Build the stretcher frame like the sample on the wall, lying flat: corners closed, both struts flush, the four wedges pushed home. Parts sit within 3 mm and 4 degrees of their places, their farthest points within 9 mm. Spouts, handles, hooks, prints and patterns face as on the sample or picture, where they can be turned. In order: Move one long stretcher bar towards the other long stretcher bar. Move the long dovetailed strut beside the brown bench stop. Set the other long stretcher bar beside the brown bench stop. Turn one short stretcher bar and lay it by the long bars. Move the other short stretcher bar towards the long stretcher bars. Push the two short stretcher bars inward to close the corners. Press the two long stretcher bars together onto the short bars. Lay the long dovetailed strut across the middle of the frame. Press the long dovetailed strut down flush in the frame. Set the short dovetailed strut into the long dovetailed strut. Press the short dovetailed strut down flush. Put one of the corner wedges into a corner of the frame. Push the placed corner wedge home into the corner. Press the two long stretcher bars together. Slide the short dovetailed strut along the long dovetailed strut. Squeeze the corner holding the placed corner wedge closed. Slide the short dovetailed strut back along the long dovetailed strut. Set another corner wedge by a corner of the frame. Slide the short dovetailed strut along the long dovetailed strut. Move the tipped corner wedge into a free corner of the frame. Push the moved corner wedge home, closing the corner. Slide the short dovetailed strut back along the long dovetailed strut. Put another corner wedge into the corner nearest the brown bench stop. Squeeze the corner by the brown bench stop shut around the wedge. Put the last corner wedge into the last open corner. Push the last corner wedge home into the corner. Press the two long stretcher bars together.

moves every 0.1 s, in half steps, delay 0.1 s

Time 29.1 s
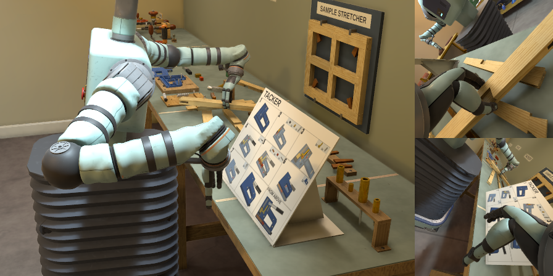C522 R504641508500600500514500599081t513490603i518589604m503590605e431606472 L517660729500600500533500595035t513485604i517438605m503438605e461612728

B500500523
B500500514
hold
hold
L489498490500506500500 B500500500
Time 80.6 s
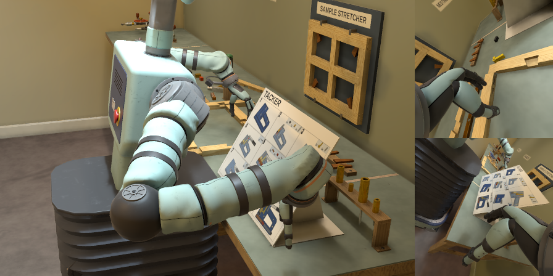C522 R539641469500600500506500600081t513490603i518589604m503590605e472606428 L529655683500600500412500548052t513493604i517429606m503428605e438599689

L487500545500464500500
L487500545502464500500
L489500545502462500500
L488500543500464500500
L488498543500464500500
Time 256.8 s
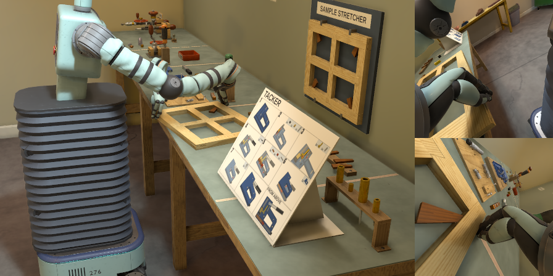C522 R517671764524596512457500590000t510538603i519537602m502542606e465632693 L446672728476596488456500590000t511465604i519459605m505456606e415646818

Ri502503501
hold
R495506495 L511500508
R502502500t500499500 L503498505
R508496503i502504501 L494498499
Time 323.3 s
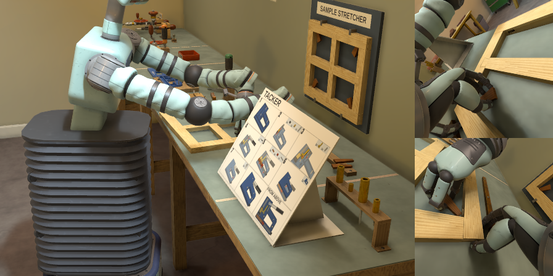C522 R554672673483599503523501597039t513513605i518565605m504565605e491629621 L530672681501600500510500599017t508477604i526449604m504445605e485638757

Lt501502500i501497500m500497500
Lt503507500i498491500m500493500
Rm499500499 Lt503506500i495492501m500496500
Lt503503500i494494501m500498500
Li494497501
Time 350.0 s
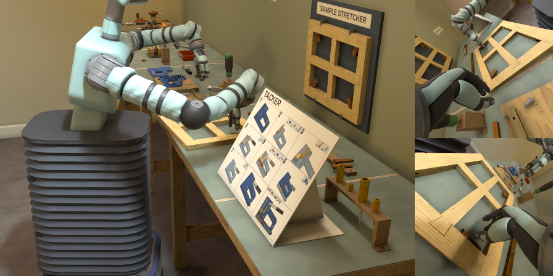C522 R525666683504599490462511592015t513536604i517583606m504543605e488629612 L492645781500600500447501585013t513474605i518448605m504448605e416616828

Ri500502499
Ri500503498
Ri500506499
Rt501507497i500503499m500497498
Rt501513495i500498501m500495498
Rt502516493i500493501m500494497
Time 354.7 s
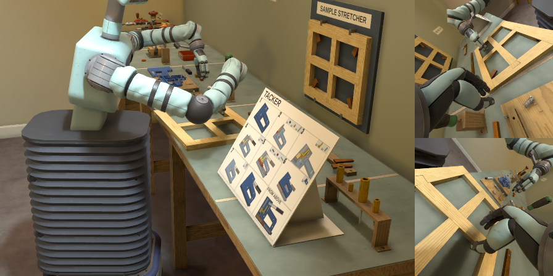C522 R510659711500600500462501592040t512513605i518566605m503566605e491630625 L492645781500600500447501585013t513474605i518448605m504448605e416616829

R490494511i500502500
R495496503
hold
hold
R498518498
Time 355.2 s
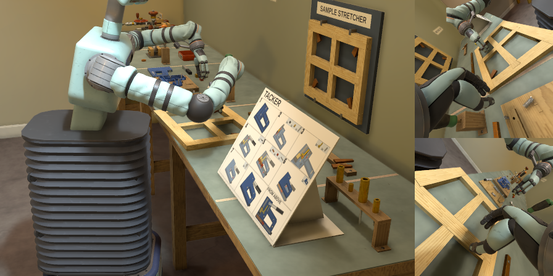C522 R508659714500600500462500593045t512511605i518568605m503568605e492630628 L492645781500600500447500585013t513474605i518448605m504448605e416616829

R498536498
R500540498
R500538498
R498534498
R496526497
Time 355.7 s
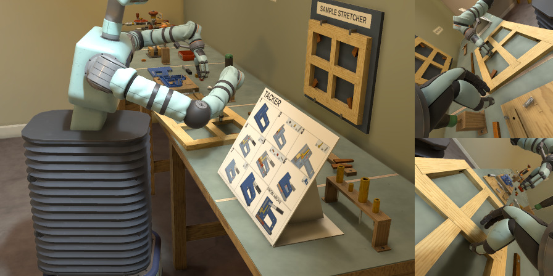C522 R509668714500600500462500593045t512511605i518568605m503568605e490635628 L492645781500600500447501585013t513474605i518448605m504448605e416616829

R496512497
R498502498
hold
Rt501503500i500497500m500497500
Rt501506500i500495500m500495500
Ri500495500m500495500
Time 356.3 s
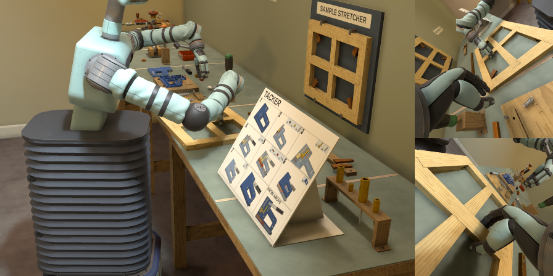C522 R509672714500600500462500593042t512512605i518567605m503566605e488637628 L492645781500600500447501585013t513474605i518448605m504448605e416616829

Rt500505500i500495500m500495500
Rt500504500i500494500m500495500
Rt500504500i500495500m500495500
Rt500505500i500494500m500497500
Rt500504499i500497499m500499499
R498498498t500510498i499494499m500497499
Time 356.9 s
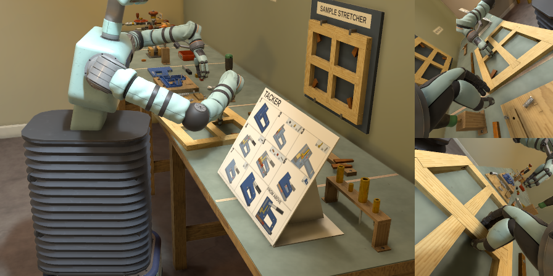C522 R509672714500600500462500593029t513519605i518559606m503560605e489637628 L492645781500600500447501585013t513474605i518448605m504448605e416616829

Rt501516496i499490497m500495498
Rt501516495i499489497
Rt501517495i500488497m501493498
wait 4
R499496496
R502496486500502500500
R506496473500506500500
R509496467500506500500
R511496467500506500500
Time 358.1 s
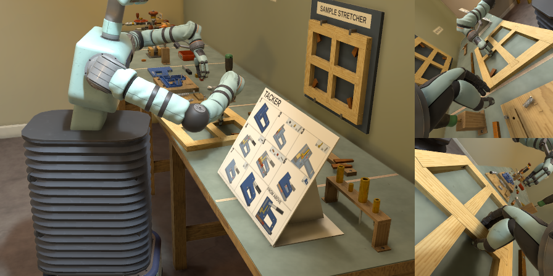C522 R510672711500600500464500593027t513519604i518559605m504559605e488637626 L492645781500600499447501585013t513474605i518448605m504448605e416616829

R509496469500506500500
R508498471
R505496482500502500500
hold
hold
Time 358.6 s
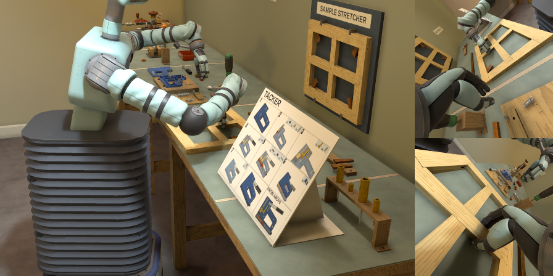C522 R512672704500600500468500595027t513519604i518559605m504559605e487637620 L492645781500600500447501585013t513474605i518448605m504448605e416616828

hold
Rt501509498i500494498m500497499
Rt500501500i500501500m500501500
Rt500499500
Rt500499500i500502500m500502500
Rt500498500i500502500m500502500
Rt500498500i500503500m500503500
Rt500493500i500507500m500507500
Rt500494500
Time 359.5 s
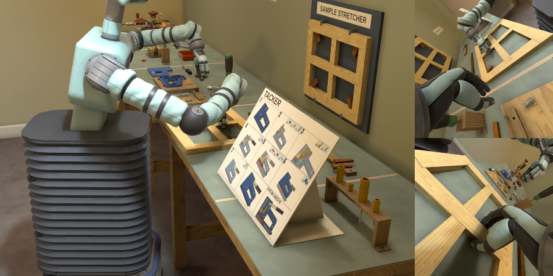C522 R512672704500600500468500595035t513516604i518562605m504563605e487637620 L492645781500600500447501585013t513474605i518448605m504448605e416616828

hold
hold
hold
hold
Ri499500500
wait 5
R498490498
R498478498
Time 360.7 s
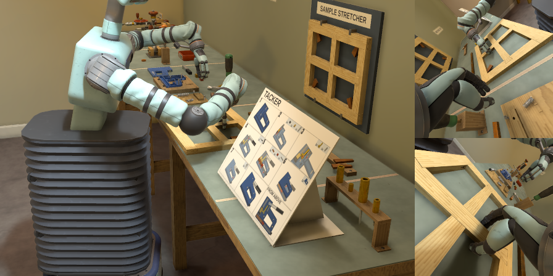C522 R512672704500600500468500595046t513510604i517568605m504568605e487637620 L492645781500600500447501585013t513474605i518448605m504448605e416616829

R498462498
R496452497
R498450498
R498458498
R498472500
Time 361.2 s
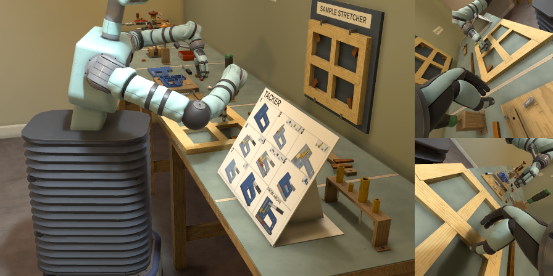C522 R512662704500600500468500595046t513510604i517568605m504568605e489631619 L492645781500600500447501585013t513474605i518448605m504448605e416616828

R498486500
hold
hold
hold
R509498481t500503500i500498500m500499500e495508495
R520500462500498500500t500508500i500496500m500498500
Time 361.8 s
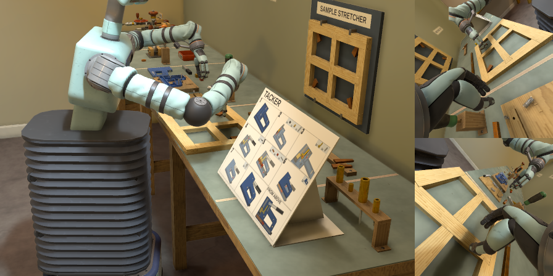C522 R512659704500600500468500595046t513510604i517568605m504568605e490629619 L492645781500600500447501585013t513474605i518448605m504448605e416616829

R533500440500496500500t500501500i501500500m500499500
R543502426500496500500t500505500i500497500m500498500
R546502420500496500500t500501500m500498500
R544502424500496500500t500503500i500495500m500495500
R533500440t500501500i500499500m499500500
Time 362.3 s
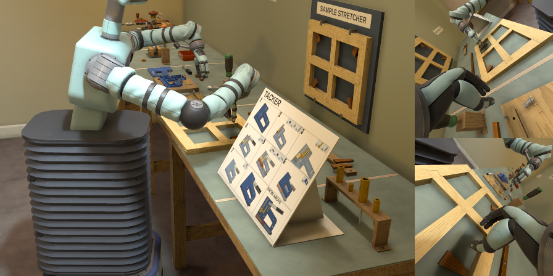C522 R522660688500600500465500594037t513516605i518564605m504566605e488629611 L492645781500600500447501585013t513474605i518448605m504448605e416616828

R520498460498498500500t500506499i500497499m500498499
R509498481t500501500i500499500m500498500
Rt500503500i500497500m500498500
R498496498t501508498i500493499m500496499
R498496498t500501500i500499500m499500500
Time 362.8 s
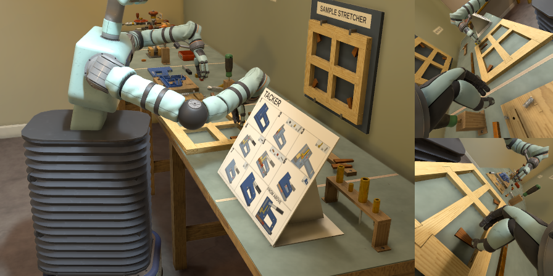C522 R527660678500600500464500593031t513519604i518561605m504563605e487628608 L492645781500600500447501585013t513474605i518448605m504448605e415616828

R498500498t500497500i500502500m500499500
R496512499i500504501m500500501
R494524499500498500500
R494532497500496498500
R496536497
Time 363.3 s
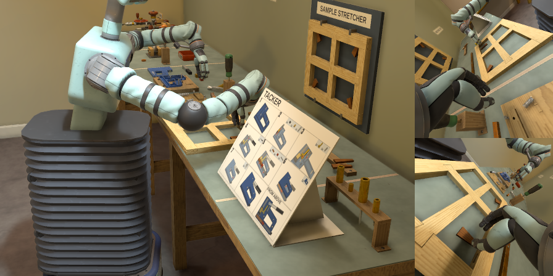C522 R527663678500600500463500593030t513518604i518561605m503561605e487629608 L492645781500600500447501585013t513474605i518448605m504448605e416616828

R496532499
R496522499
R496518497
R498514498
R498508498
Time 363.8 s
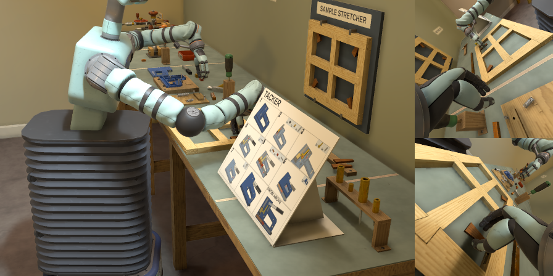C522 R527672678500600500462500593031t513518604i518561606m503561605e485634609 L492645781500600500447501585013t513474605i518448605m504448605e416616828

hold
hold
Rt500504501i500494500m500495500
hold
R498498498t500504500i500494500m500495500
Rt500506500i500495500m500495500
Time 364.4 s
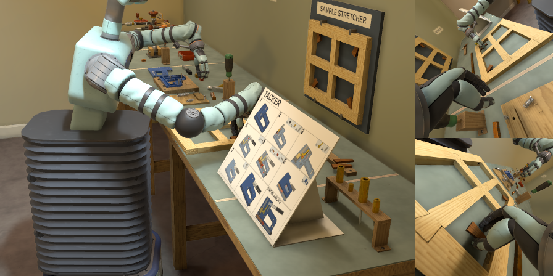C522 R527673678500600500462500593027t513519605i518559606m503559605e485635609 L492645781500600500447501585013t513474605i518448605m504448605e416616828

Rt500504499i500497499m500499499
Rt500508498i500494498m500498499
Rt501511497i500491498m500496499
Ri500492498
hold
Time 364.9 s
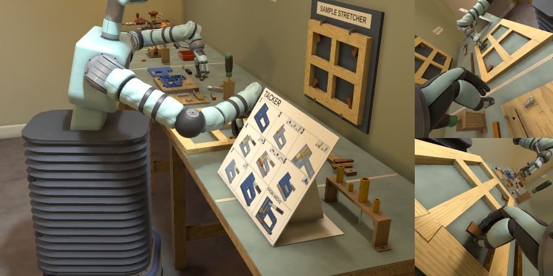C522 R527673678500600500462500593015t513526604i518553605m503554605e485635609 L492645781500600500447501585013t513474605i518448605m504448605e416616828

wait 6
Rt501508498i499494498m500498499
R498498502t501507498i499495498
R495498509t501505499i500496499m500499499
R492498515i500496499
R494498515t501507498
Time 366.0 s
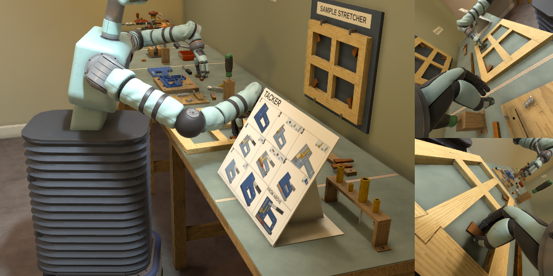C522 R526673679500600500462500593015t513525604i517553605m503552605e485635610 L492645781500600500447501585013t513474605i518448605m504448605e416616828

R494498511t501504499i500498499m500499500
Rt500501500i499500500m500499500
Rt500499500i500501500m500501500
Rt500498500i500502500m500502500
Rt500498500i500502500m500503500
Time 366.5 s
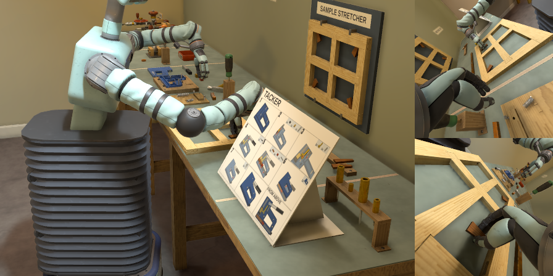C522 R526673682500600500462500593016t513524604i517554605m503553605e485635611 L492645781500600500447501585013t513474605i518448605m504448605e416616828

Rt500497500i500503500m500503500
Rt500493500i500507500m500506500
Rt500492500i500508500
Rt500493500i500508500
Rt500495500
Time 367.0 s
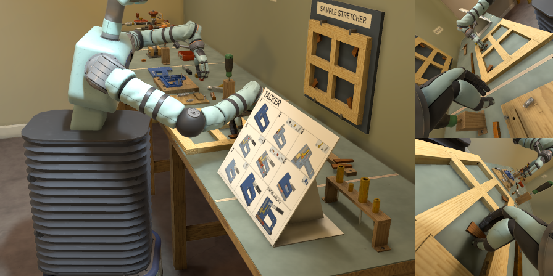C522 R526673682500600500462500593026t513520604i518558605m503558605e485635611 L492645781500600500447501585013t513474605i518448605m504448605e416616828

Rt500499500
Rt500502500
Rt500505500i500499500
Rt501509499i500496500m500498500
R498490498t501512498i500493499m500497499
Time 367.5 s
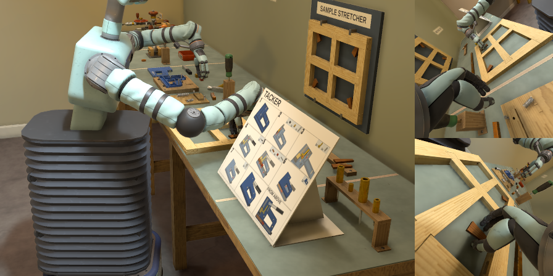C522 R526673682500600500462500593033t513517604i518564605m503561605e485635611 L492645781500600500447501585013t513474605i518448605m504448605e416616828

R498478498i500493499
R498468498t499495501i500501501m500502501
R498460498i500503501m500503501
R498460500
R498466500
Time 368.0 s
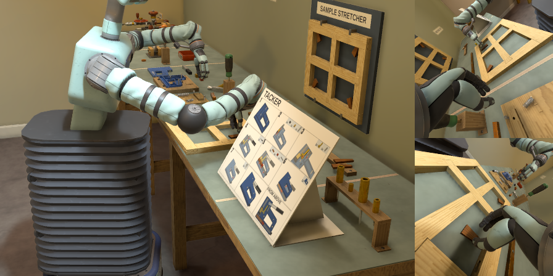C522 R526666682501600500462500593028t513520604i518560605m503560605e486632610 L492645781500600500447501585013t513474605i518448605m504448605e416616828

R498478498
R498490498
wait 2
Rt500499500i500502500
Rt500493501i499509502m500493497
Rt501484501i498515501m501481483
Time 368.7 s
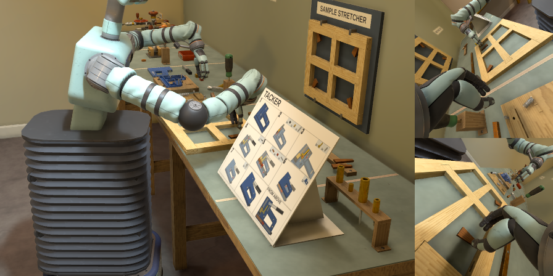C522 R526662682500600500462500593031t512518605i518562605m503561605e487629610 L492645781500600500447501585013t513474605i518448605m504448605e416616828

Rt501477500i496522499m502476466
Rt501481499i496520497m501484465
Rt500487498m501494478
Rt500493498m500500489
hold
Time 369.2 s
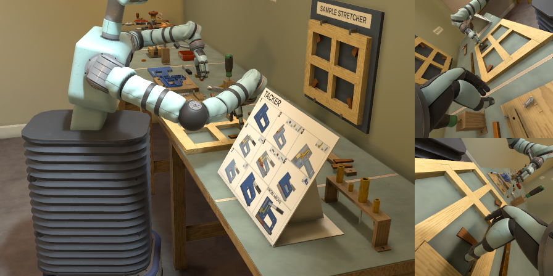C522 R526663682500600500462500593056t513494605i513588604m505536567e487629610 L492645781500600500447501585013t513474605i518448605m504448605e416616828

Rm500500497
R498502498502498500500t500506501i500495502
R498510500502496500500t500510498i500490499
R500516502500496500500t500514493i500489496
R500518502500496500500t500512487i500489489
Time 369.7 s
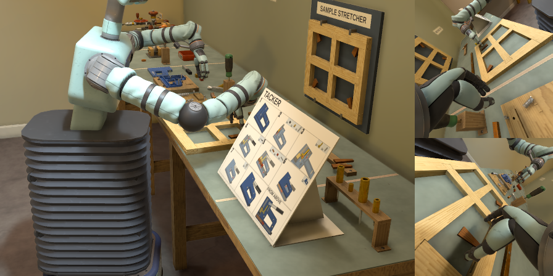C522 R526664682500600500460500592048t513498604i513581605m505536563e487630610 L492645781500600500447501585013t513474605i518448605m504448605e416616828

R500514500500496500500t500510488i500489487
Rt500511492i500490491
Rt500510497i501490496
Rt500502499i501497499m500500499
Rt500500499i500499500m500501500
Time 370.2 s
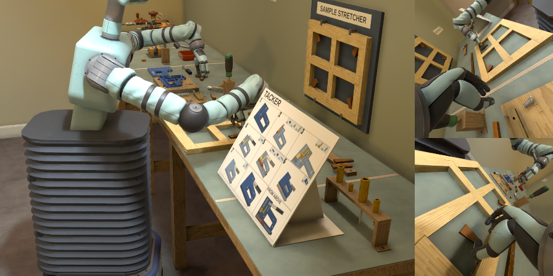C522 R526667683500600500458500591022t513515591i513564591m505536563e487632612 L492645781500600500447501585013t513474605i518448605m504448605e416616828

Rt500499500i500499500
R498506498t500501500i500496500m500500499
R498522498t500500501i500498500m500499500
R496530499
R498528500t500503499i500497499m500500499
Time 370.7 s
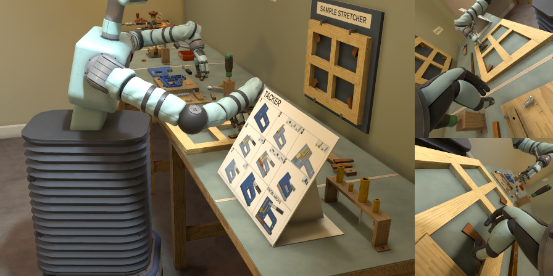C522 R526671682500600500458500591022t513515591i514561591m505536562e487633612 L492645781500600500447501585013t513474605i518448605m504448605e416616828

R498524498t500502499i500499500m500501500
R496520497i500499500
R498512498t501501500i500501500m500500501
Ri500501500
hold
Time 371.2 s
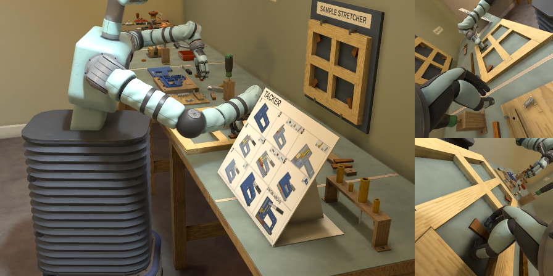C522 R526677683500600500458500591019t514517590i514560591m505537562e485637613 L492645781500600500447501585013t513474605i518448605m504448605e416616828

Rt500502501i500498501
Rt500505501i500496501
Rt500505500
Ri500495500
Ri500495500
Rt500502500i500495500
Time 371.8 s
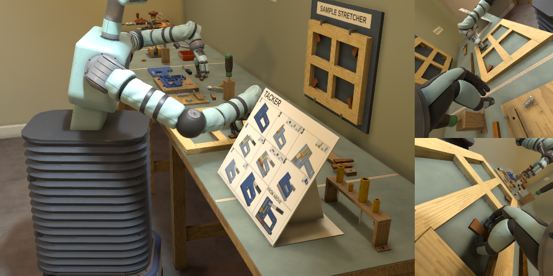C522 R526676683500600500459500591011t514522591i514556591m505537562e485637613 L492645781500600500447501585013t513474605i518448605m504448605e416616828

Rt500502500i500495500
Rt500503500i500495500
Rt500499500i500499500
Rt500501499i500498499m500500499
Rt501503498i501497498m500500497
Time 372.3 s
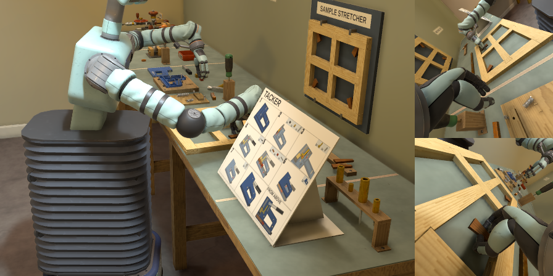C522 R526676683500600500459500591009t514523591i515552592m505537562e485637613 L492645781500600500447501585013t513474605i518448605m504448605e416616828

Rt501505498i501496498
Rm500500497
Rt500503499m500500497
Ri500496499
Ri500497499m500500497
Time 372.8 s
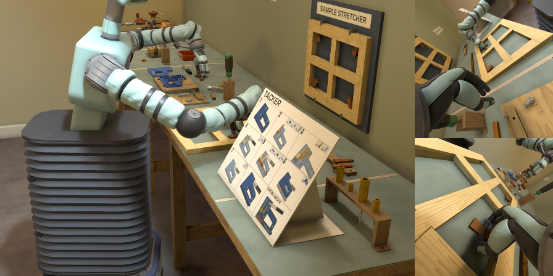C522 R526677682500600500459500591007t515525590i515551591m505537558e485637613 L492645781500600500447501585013t513474605i518448605m504448605e416616828

Rt500501500i500498500
Rm500500499
Rm500500501
hold
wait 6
R498490500
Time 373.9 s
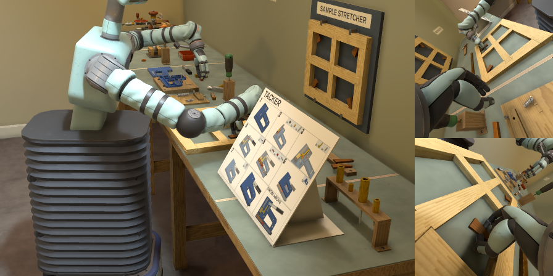C522 R526677682500600500459500591007t515525591i515552592m505537557e485637613 L492645781500600500447501585013t513474605i518448605m504448605e416616828

R498484500
R498480498
R498476498
R498464498
R496454499
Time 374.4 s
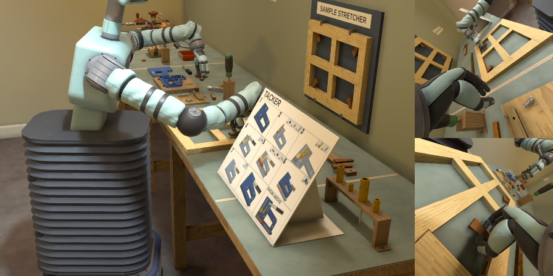C522 R526674682500600500459500591007t515525591i515552592m505537557e486635612 L492645781500600500447501585013t513474605i518448605m504448605e416616828

R496454499
R498460498
R498476498
hold
R498496498
